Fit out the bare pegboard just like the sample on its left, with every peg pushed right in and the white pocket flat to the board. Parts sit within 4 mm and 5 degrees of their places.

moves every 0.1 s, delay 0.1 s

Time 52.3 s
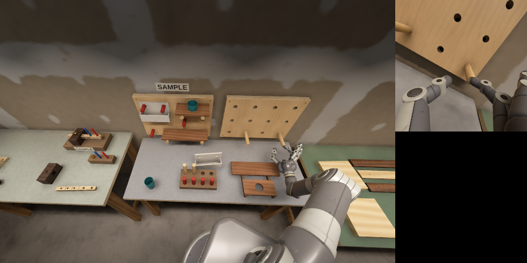C551 R644727401505497600587450494040t500467676i530625657m500530676r470625657e620638302 E528550

R499501521m500502503
R497502524m500504505
R495503523
R495503522m500507508
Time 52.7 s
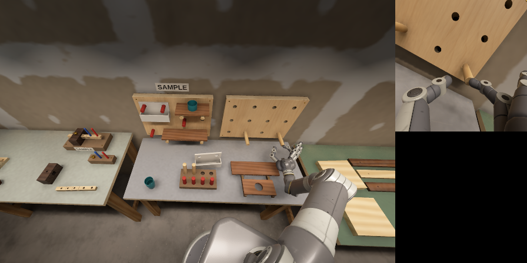C551 R644727403507496600586450492038t500467676i530625657m500528672r470625657e619639304 E528550

Rm500507509
R496502523m500507510
R496502522m500508510
R496502517m500508510
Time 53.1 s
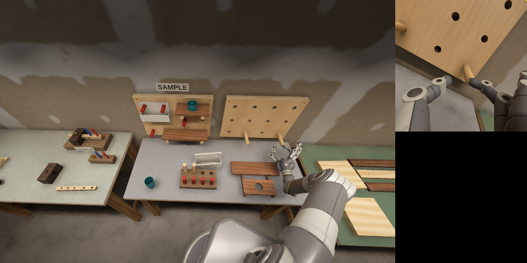C551 R644727403508495600586450491039t500467676i530625657m500529674r470625657e619640304 E528550

R497501511m500509510
R499500501e499491503
R500499490m500506506
R500499487
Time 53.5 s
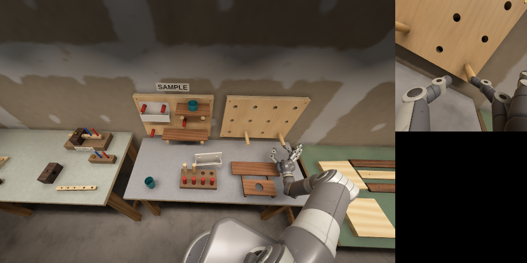C551 R643728397506496600587451493047t500467676i530625657m500537684r470625657e621637300 E528550

R502499484m500498498
R502499489m500494495
R502500496m500495494
hold
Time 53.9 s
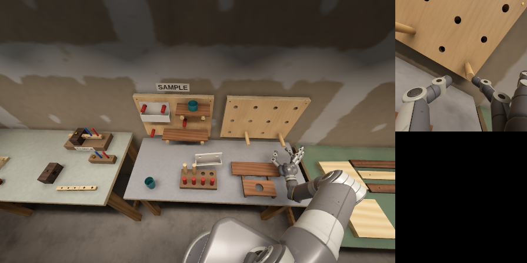C551 R644728393504498600587451495043t500467676i530625657m500533681r470625657e623636298 E528550

R499500500
Rt500499500
R499500501t500491504i500495504m500508503r500495505
R498500501t500472506i500485511m500527505r500485512
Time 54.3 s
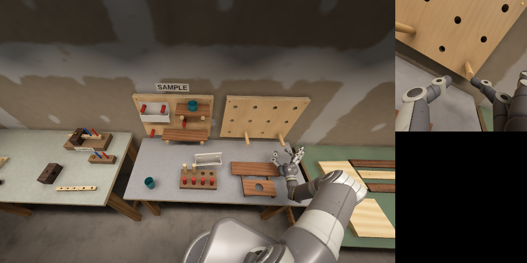C551 R643728393504498600587451495042t500466676i530624657m500532678r470625657e623636298 E528550

Rt500454503i500477516m500540503r500473518
R500500500t500451497i500473516m500548497r500476515
Ri500480511r500480510
Ri500488505m500518496
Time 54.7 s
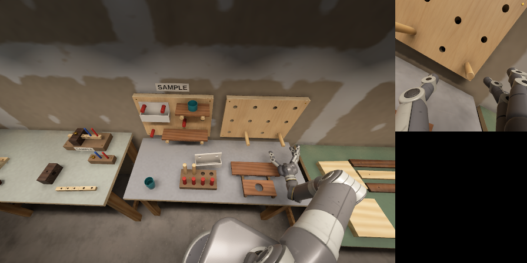C551 R643728393504498600587451495137t500420680i530598675m500580681r470599675e622636299 E528550

Rt500491497m500506498
Rt500496498
R499500500t500502499i500496500m500497500r500495500
R495501498498499499500t500511500i500488500m500488500r500488500
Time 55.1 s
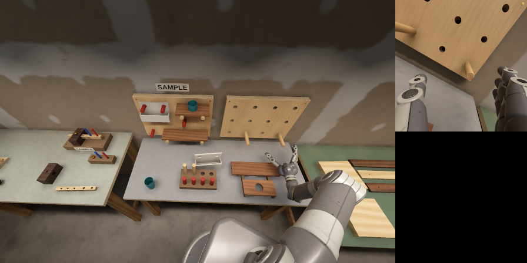C551 R643728393504498600587451495152t500408676i530590678m500590678r470590678e622636299 E528550

R490501495496498497500t500511500i500488500r500489500
R483502491492496495500t500510499i500489499m500490499r500489499
R477504489489494494500t500507499i500491499m500490499r500490499
R476504490487492493500t500506500i500496500m500496500r500496500
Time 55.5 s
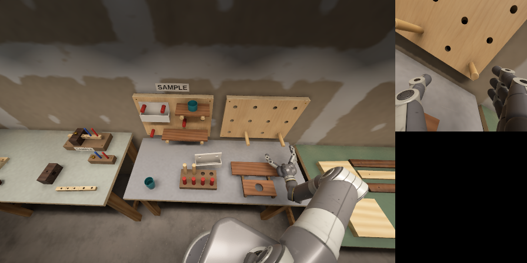C551 R637729390500507600584446504131t500421676i530575678m500575678r470575678e621628302 E528550

R479503492486492492500t500506500i500497500m500496500r500497500
R484501493486492492500t500503502i500495501m500496501r500495501e479470522
R487501494485492492500t500499499i500498500m500498500r500498500
R488500496485492492500t500501500i500499500r500499500
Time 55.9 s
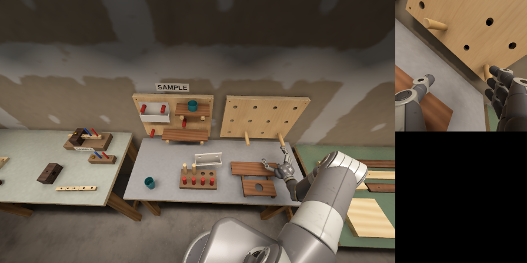C551 R628732386489531594574439529120t500426677i530569678m500569679r470569678e612615311 E528550

R488500496485492492500t500513501i500493501m500493501r500493501
R488501496485491492500t500502499i500501500m500500499r500501500
R488501496485492492500t500500499m500501500
R487501496485492492500
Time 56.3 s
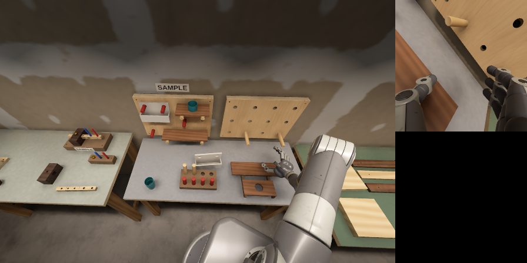C551 R623732384483550585563439549112t500431677i530567679m500567678r470567679e600604319 E528550

R487501496486492492500m500502500e463482517
R487501495486492492500
R487501496485492491500
R487501496485492491500
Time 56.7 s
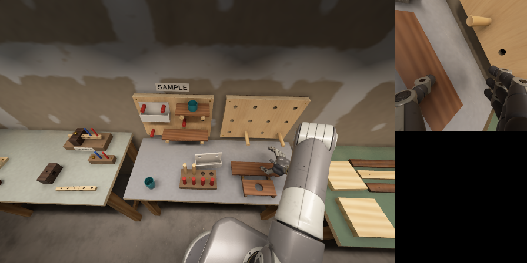C551 R616733381482572567546446570118t500429676i530569678m500569678r470570678e584596326 E528550

R487501497485492492500
R487502496485492492500
R487502497485492492500
R486502497485492492500
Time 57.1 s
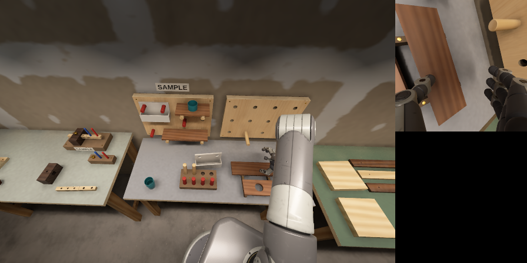C551 R611734379484587547530459586118t500429676i530570678m500570678r470570678e569592330 E528550

R486502496485492491500e459502508
R486502496485492491500e458504507
R486503496485492492500e461508506
R487504497486492492500
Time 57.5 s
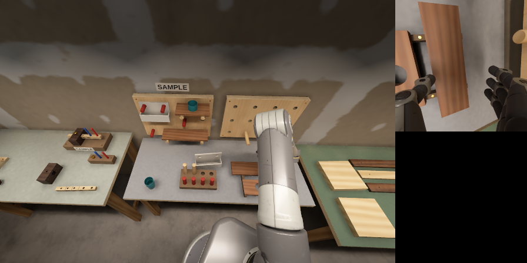C551 R605735377492596525514476596118t500429676i530570678m500570678r470570678e552594333 E528550

R487506497487493492500
R489508497489494494500
R493511497492496495500
R497511499496498497500
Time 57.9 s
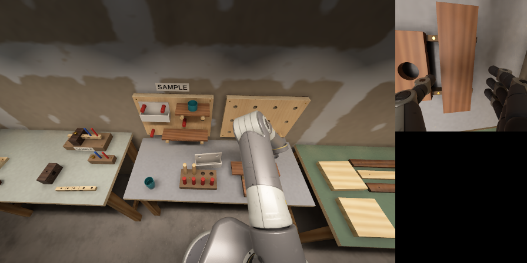C551 R601738375499600510504491599118t500429676i530570678m500570678r470570678e540600334 E528550

R498509500
R499505500
R500502499
hold
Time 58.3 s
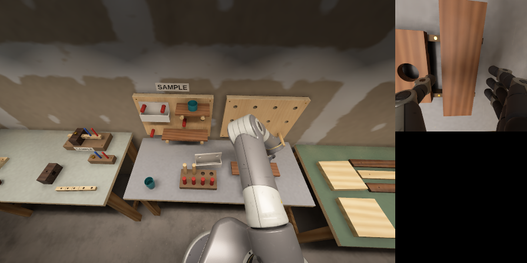C551 R600741375501600507503493600118t500429676i530570678m500570678r470570678e539602335 E528550

hold
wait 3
R499505500499500500500t500509500i500492500m500492500r500492500
R499511500t500513500i500489500m500489500r500489500
R499517500i500489500m500489500r500489500
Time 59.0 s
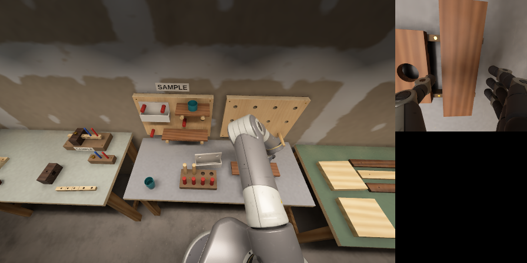C551 R600742375501600507503493600110t500433676i530565678m500565678r470566678e539605335 E528550

R499520501i500489500m500489500r500489500
R499517500t500504500i500495500m500495500r500495500
R499511501t500492500i500500499m500500499r500495500
R499509500t500502500i500498500m500498500r500498500
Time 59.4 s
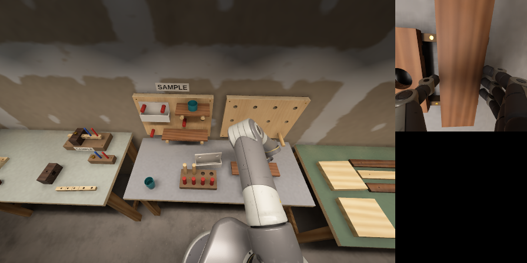C551 R600749375501600507503493600096t500437676i530557678m500557678r470556678e540609336 E528550

R500505499t500504500
Rt500510500i500493500m500493500r500496500
Rt500510500m500493500r500495500
Rt500511500i500493500m500492500r500494500
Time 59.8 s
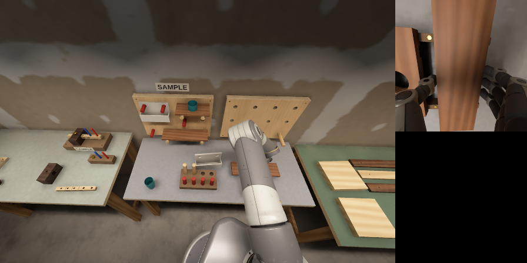C551 R600751375501600507503493600096t500436676i530556678m500555678r470556678e541610336 E528550

Rt500512500i500493500
Ri500492500r500494500
Rt500513500m500492500
hold
Rt500515500i500492500m500491500r500493500
hold
Rt500517500i500491500m500490500r500492500
R500498500
Rt500519500i500490500r500491500
hold
Rt500521499i500489499m500489499
R500497500
R500493500t500522499i500488499m500488499r500490499
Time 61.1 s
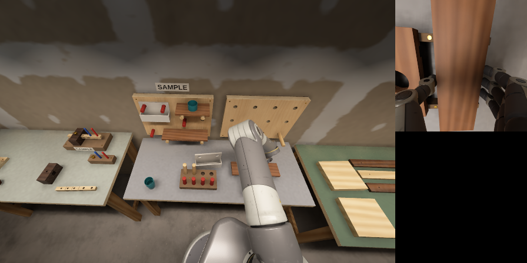C551 R600751375501600507503493600095t500437676i530555678m500555678r470555678e540610336 E528550

R501485501
R503477502t500524499i500487499m500487499r500489499
R506468505
R510461510t500525498m500486499r500488499
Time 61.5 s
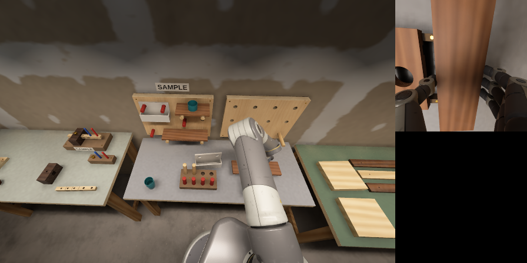C551 R601741376501600507503493600094t500437676i530555678m500555678r470555678e540604335 E528550

R514457514t500526498i500486499
R517455517t500527498m500485499r500487499
R519455519t500528498i500485499
R519456521t500529498m500484499r500486499
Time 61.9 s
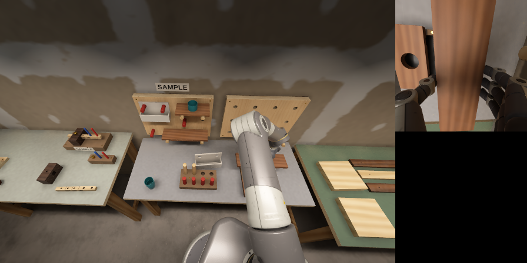C551 R608722383501600507503493600094t500437676i530555678m500555678r470555678e542595333 E528550

R519463525i500484499
R518474531t500530498r500485499
R516486536
R513497539t500532497i500483499m500483499
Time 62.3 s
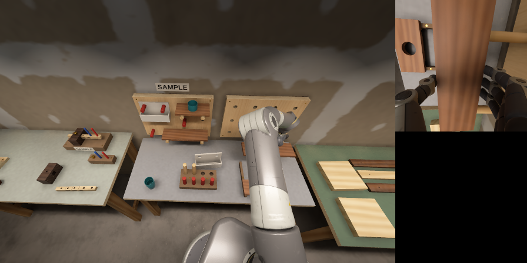C551 R615710395501600506503494600094t500437676i530555678m500555678r470554678e550596334 E528550

R509504536
R505507528
R502507520
R501505512
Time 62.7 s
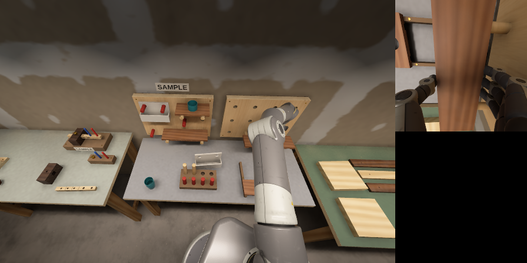C551 R619713410501600506503494600094t500437676i530555678m500555678r470555678e560608335 E528550

R500502506t500530498
hold
hold
hold
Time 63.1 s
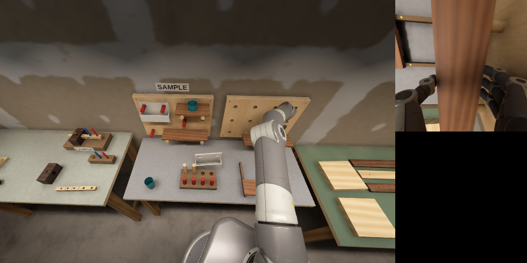C551 R619714411501600506503494600094t500437676i530555678m500555678r470555678e561609335 E528550

hold
hold
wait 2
R500502500500500501500
R500505501
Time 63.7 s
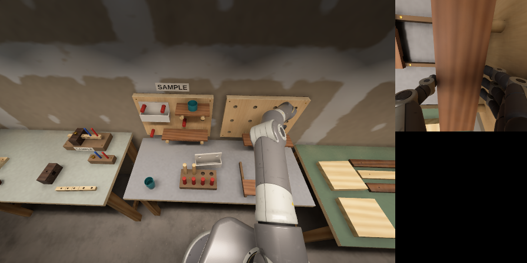C551 R619715411500600506503494600094t500437676i530555678m500555678r470555678e561610335 E528550

R500508501
R499508501
R499507500
R500504500
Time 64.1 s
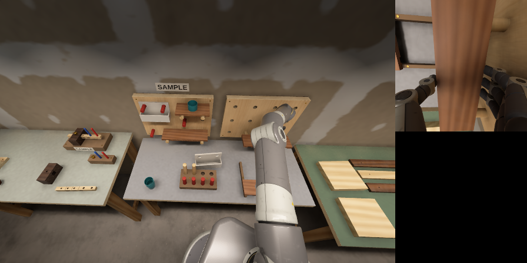C551 R619718412500600507503493600094t500437676i530555678m500554678r470554678e562613335 E528550

R500501500
hold
hold
R500499500500500500500
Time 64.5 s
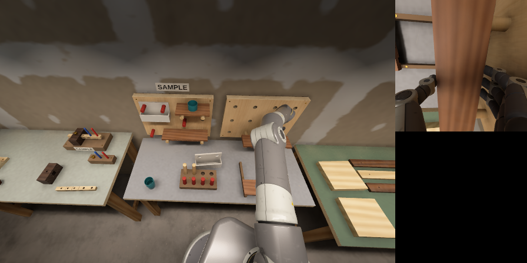C551 R619718412500600507503493600094t500437676i530555678m500554678r470554678e562613335 E528550

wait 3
R500500500t500526498i500486499m500486499r500487499
Rt500511500i500494500m500494500r500495500
Rt500499500i500501500m500501500r500501500
Rt500498500i500502500m500502500r500502500
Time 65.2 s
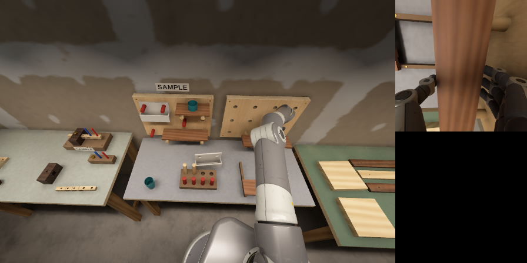C551 R619718412500600507503493600095t500436676i530555678m500555678r470555678e562613335 E528550

Rt500498500i500503500m500503500r500503500
Rt500497500i500504500m500504500r500504500
Rt500495500i500508500m500508500r500508500
Rt500497500i500506500
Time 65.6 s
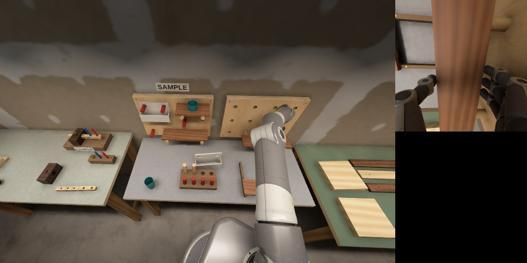C551 R619718412500600507503493600105t500432676i530560678m500560678r470560678e562613335 E528550

Rt500501500m500504500r500504500
hold
hold
R500498499503500500500
R500496497508500500500
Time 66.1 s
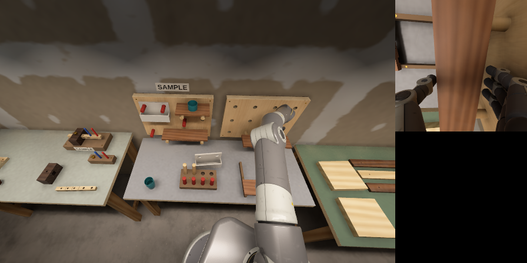C551 R619718412500600508503492600108t500433676i530563678m500564678r470564678e561611335 E528550

R499492495513500500500
R500490494516500499500
R500489494517500499500
R501490494517500500500
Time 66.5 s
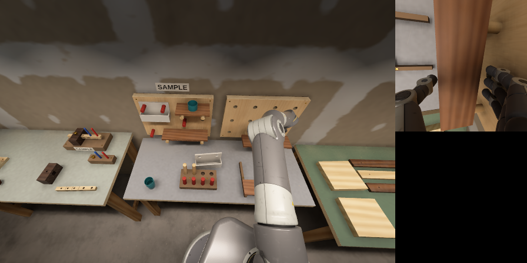C551 R619715411500596528503472596108t500433676i530563678m500564678r470564678e555597333 E528550

R501490496518500499500
R501491499518500499500
R500492503517500499500
R500493507517499499500
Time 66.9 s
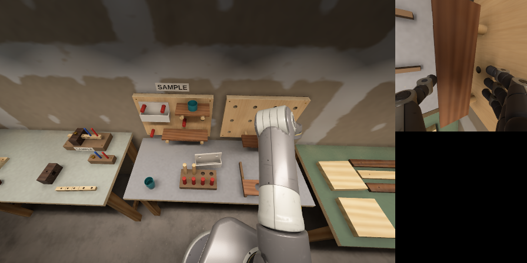C551 R619710410502585553503447585108t500432675i530564678m500564678r470564678e559585329 E528550

R501494508516499500500t500502500
R501494508513500500500t500502501
R501496509509500499500t500502501
R500498508t500503501
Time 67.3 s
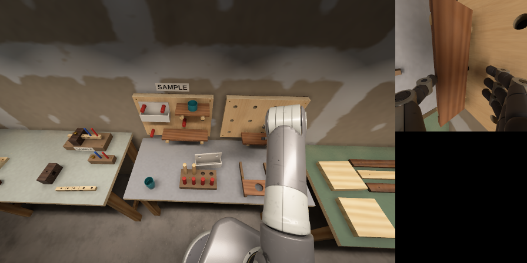C551 R619707414502571570503430571108t500432676i530564678m500564678r470564678e563585328 E528550

R500499505502500500500
R500499502
R500494492
R499488483t500502500
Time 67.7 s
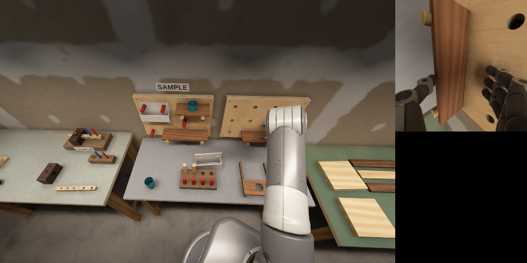C551 R619707415502570572502428570107t500434676i530564678m500564678r470564678e563584328 E528550

R499486480t500500499
R500488482e496486494
R500494489t500499500
Rt500499500
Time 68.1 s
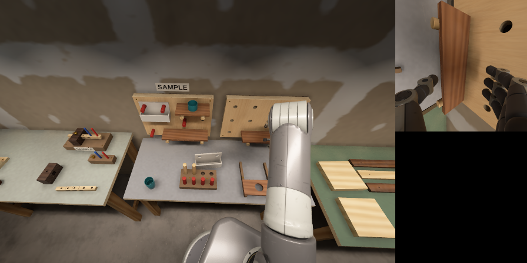C551 R619701407502569572502428569106t500435676i530564678m500564678r470564678e562578325 E528550

hold
hold
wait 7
Rt500499500i500502500m500501500r500502500
Rt500493502i500515500m500506501r500511499
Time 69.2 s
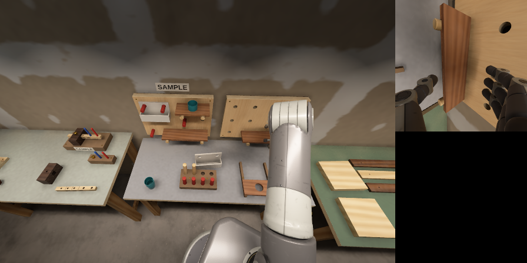C551 R619701407502569572502428569107t500434676i530564678m500564678r470564678e562578325 E528550

Rt500487503i500531496m500516502r500537494
Rt500479501i500543489m500522501r500552484
Rt500481499i500539484m500519499r500543482
Rt500487498i500526486r500524485
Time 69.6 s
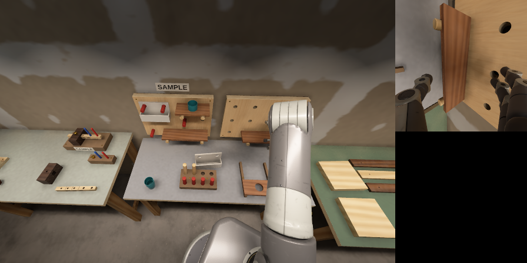C551 R619701407502569572502428569150t500414678i530608669m500587679r470615665e562578325 E528550

Rt500493498i500513491r500510492
Ri500509493
hold
R498500499t500506500m500493500
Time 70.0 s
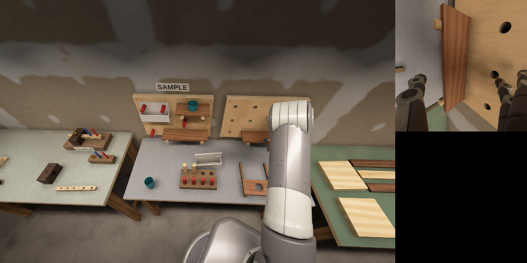C551 R619701407502569572502428569152t500408676i530625657m500590678r470625657e562578325 E528550

R492500497499501501500t500512500m500488500
R483501494499502501500t500511500m500489500
R470501491498502501500t500509499m500490499
R460501488497503501500t500507499m500490499
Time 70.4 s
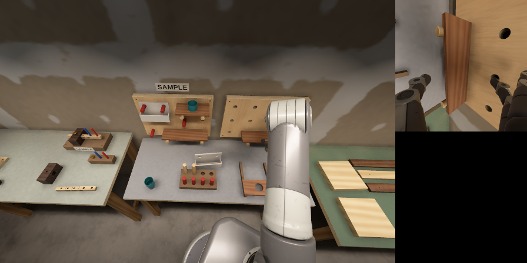C551 R611702404503571571505429571133t500420676i530625657m500576679r470625657e557575324 E528550

R453501485497504502500t500507499m500489499e465485494
R450501484496505502500t500507500m500488500e462486493
R450502484495507503500t500507500m500487500e463485490
R450502485494508504500t500508500m500487500
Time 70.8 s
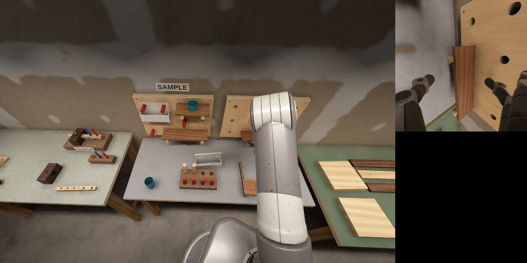C551 R590702397506575566514434574110t500428676i530625657m500562678r470625657e541568321 E528550

R450501485492510504500t500508500m500488500
R450501485491512505500t500509500m500488500
R449501485490513506500t500509500m500488500
R449501485490513506500t500510500m500488500
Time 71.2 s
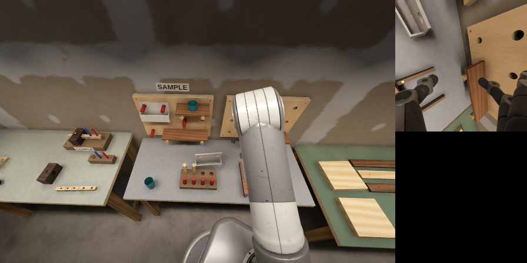C551 R564703389511584553535447577083t500439676i530625657m500545678r470625657e530560313 E528550

R450501485490513506500t500510500m500488500
R450502486490513506500t500510500m500488500
R450501486489513506500t500509500m500495500
R450501486489513506500t500511500m500496500
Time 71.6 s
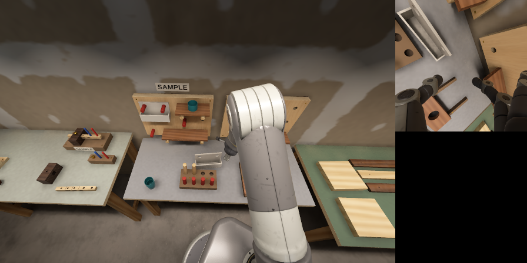C551 R545704383512591539552461576062t500448676i530625657m500533678r470625657e527555308 E528550

R450501485490513506500t500512500
R450501486490513506500t500512500
R450502486490513507500t500512500e501503503
R450502485490513507500t500505499i500499501m500490498r500499501e500505505
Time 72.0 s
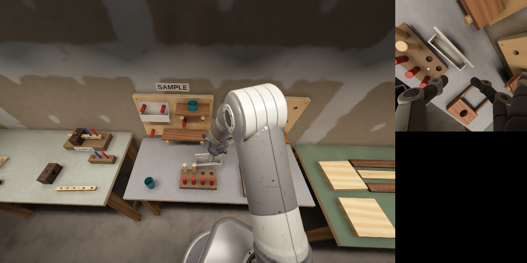C551 R519705375509598520572480566045t500463676i530625657m500531678r470625657e526555307 E528550

R451502485490513506500t500502500i500499500m500499500r500500499e497506506
R452502486490512506500t500505499m500495499r500499500e494509507
R455505487491512506500t500503500i500502498m500504501r500501499
R461507488492511506500
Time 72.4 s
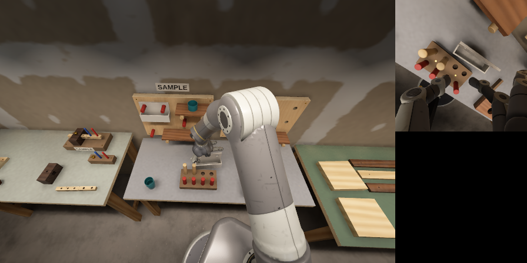C551 R501706369504600506584493554038t500466676i530620661m500527677r470624657e522558310 E528550

R471511491494507504500m500504501
R483513495496504503500
R493512498
R499508500500501501500
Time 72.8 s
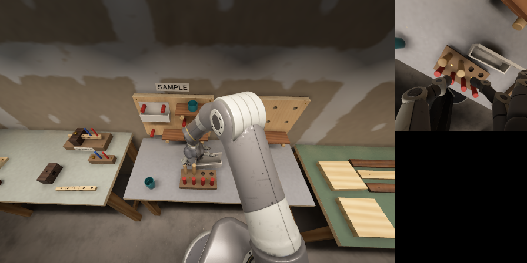C551 R492711366500600500588500548041t500466676i530623659m500531678r470625656e520564313 E528550

R501504500
hold
hold
hold
hold
